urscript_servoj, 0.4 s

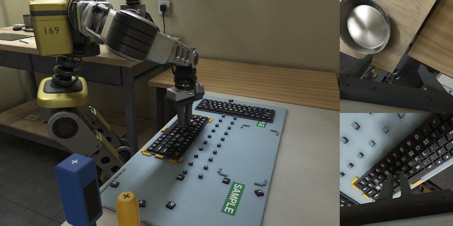R joints 87 83 -113 129 -107 70 -61, 295 -325 42, 0 0 -100, -94 -33 0, 16. L joints 133 87 -114 135 -75 101 -70, 279 316 236, 0 0 -100, 87 -50 0, 110. Torso joints 372. Base. Camera -3 -1070 452, 29 86 -43, 95 -32 0
servoj([1.5182, 1.4514, -1.9775, 2.2471, -1.8753, 1.2166, -1.0561]) # right
rq_move(218) # right
servoj([2.3148, 1.5111, -1.9955, 2.3611, -1.3096, 1.7650, -1.2234]) # left
rq_move(0) # left
set_torso([0.372])
set_base([0.000, 0.000, 0.0000])

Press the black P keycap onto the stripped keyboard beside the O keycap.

servoj([1.5461, 1.7916, -2.0364, 2.2411, -1.8862, 1.1860, -1.8522]) # right
rq_move(220) # right
servoj([2.3142, 1.5103, -1.9961, 2.3614, -1.3111, 1.7644, -1.2231]) # left
set_base([0.000, 0.000, -0.0001])
